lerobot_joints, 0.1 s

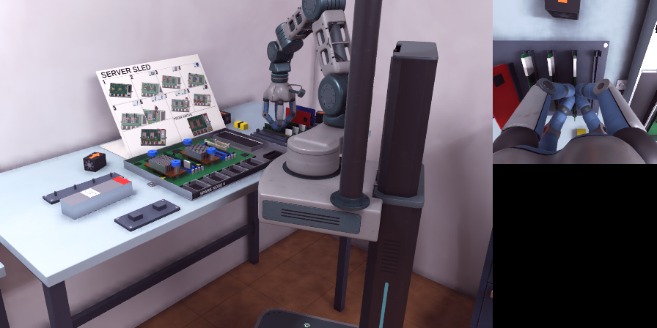R joints 108 -63 21 113 0 47 -65, 264 -414 46, 0 0 -100, 94 34 0, 4, tips 0 -12 156, 11 0 156, 0 11 157, -12 0 156. Torso joints 583. Base. Camera -149 1161 584, 30 -87 -39, -95 -32 0
{"j1.pos": 107.6, "j2.pos": -62.6, "j3.pos": 20.6, "j4.pos": 112.6, "j5.pos": 0.2, "j6.pos": 46.7, "j7.pos": -65.2, "grip.pos": 3, "thumb_x.pos": 0.0, "thumb_y.pos": -11.7, "thumb_z.pos": 155.6, "index_x.pos": 11.4, "index_y.pos": 0.0, "index_z.pos": 156.3, "middle_x.pos": 0.0, "middle_y.pos": 11.4, "middle_z.pos": 156.5, "ring_x.pos": -11.7, "ring_y.pos": 0.0, "ring_z.pos": 156.3, "t1.pos": 582.8, "forward.pos": 0.0, "left.pos": 0.0, "turn_left.pos": 0.0}

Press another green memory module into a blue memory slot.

{"j1.pos": 109.1, "j2.pos": -65.1, "j3.pos": 17.7, "j4.pos": 110.2, "j5.pos": 0.3, "j6.pos": 52.0, "j7.pos": -64.3, "grip.pos": 0, "thumb_x.pos": 0.0, "thumb_y.pos": 7.5, "thumb_z.pos": 143.0, "index_x.pos": -20.2, "index_y.pos": 0.0, "index_z.pos": 132.0, "middle_x.pos": 0.0, "middle_y.pos": -20.7, "middle_z.pos": 131.8, "ring_x.pos": 20.1, "ring_y.pos": 0.0, "ring_z.pos": 132.4, "t1.pos": 582.0, "forward.pos": 0.0, "left.pos": 0.0, "turn_left.pos": 0.0}
